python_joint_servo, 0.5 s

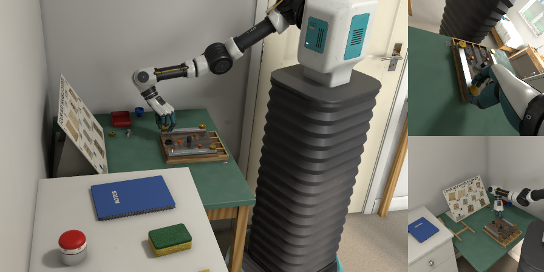R joints 39 27 40 47 -110 -135, 409 -417 63, 0 0 -100, -45 89 0, 26, tips 15 26 124, 24 67 126, 7 67 125, -10 40 66, -21 39 60. Torso joints 452. Base. Camera 1337 1000 978, -55 -68 -49, -80 60 6
arm.servo_j([0.672, 0.477, 0.705, 0.814, -1.914, -2.351])
arm.gripper.move(0.026)
arm.move_thumb(0.015, 0.026, 0.124)
arm.move_index(0.024, 0.067, 0.126)
arm.move_middle(0.007, 0.067, 0.125)
arm.move_ring(-0.010, 0.040, 0.066)
arm.move_little(-0.021, 0.039, 0.060)
torso.move(0.452)
base.move(0.000, 0.000, 0.000)

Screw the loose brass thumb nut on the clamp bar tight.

arm.servo_j([0.459, 0.586, 0.998, 1.127, -1.744, -1.879])
arm.gripper.move(0.003)
arm.move_thumb(0.017, 0.050, 0.117)
arm.move_index(0.022, 0.054, 0.122)
arm.move_middle(0.006, 0.056, 0.121)
arm.move_ring(-0.010, 0.040, 0.064)
arm.move_little(-0.021, 0.040, 0.058)
